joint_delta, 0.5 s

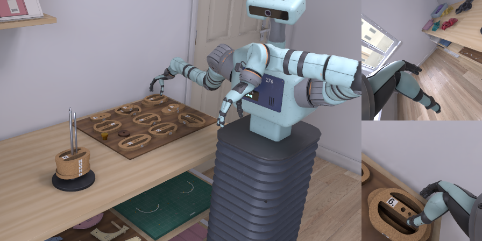R joints -31 32 89 59 75 -69 11, -129 -793 822, 26 0 -97, 1 -100 0, 63, tips 13 2 104, 18 77 105, 4 77 105. L joints 116 69 -79 126 113 -99 115, 431 118 1155, 0 0 -100, -100 0 0, 81, tips 13 10 103, 18 -89 104, 3 -90 105. Torso joints 258. Base. Camera 1361 770 1668, -67 -61 -42, -70 72 6

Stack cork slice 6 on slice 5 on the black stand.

R515493495471492535461491t500507500i500495500m500497500 B500500500
